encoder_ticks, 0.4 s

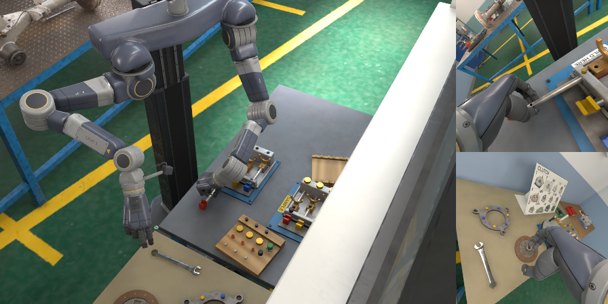R joints 92 92 -105 114 51 -55 66, 421 -420 221, 0 0 -100, 88 -47 0, 44, tips 16 17 124, 24 76 125, 6 76 126, -10 41 66, -21 39 60. L joints -13 35 -51 64 61 -95 -99, 287 -92 30, 1 4 -100, 92 38 2, 8, tips 15 -34 124, 24 -56 126, 6 -57 125, -10 -43 55, -22 -42 51. Torso joints 619. Base. Camera 1199 -712 1358, -56 43 -71, 62 78 -2
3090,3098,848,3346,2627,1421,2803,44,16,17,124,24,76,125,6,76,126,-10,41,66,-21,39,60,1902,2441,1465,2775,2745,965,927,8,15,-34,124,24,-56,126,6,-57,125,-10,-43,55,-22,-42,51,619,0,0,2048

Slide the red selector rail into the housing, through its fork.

3090,3097,848,3346,2627,1421,2803,44,15,17,124,24,75,125,6,76,126,-10,40,65,-21,39,60,1915,2432,1462,2791,2739,957,929,0,19,-54,117,22,-45,122,5,-48,120,-10,-43,55,-22,-42,51,619,0,0,2048
